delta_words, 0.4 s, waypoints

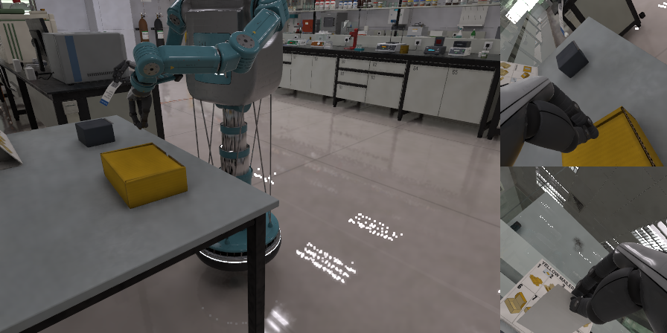R -535 219 1356, -62 57 -53, -44 -82 -37, 0, tips 14 41 124, 20 51 125, 4 53 124. L -325 285 963, 0 100 0, 72 0 -70, 0, tips 12 -50 121, 20 -45 123, 4 -51 125. Base. Camera 1247, 0 41 91, 100 1 0

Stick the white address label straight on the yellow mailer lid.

R right 0t501513495i500490495m500497499 L right 0t506481490i499514492m501510494 B525556464
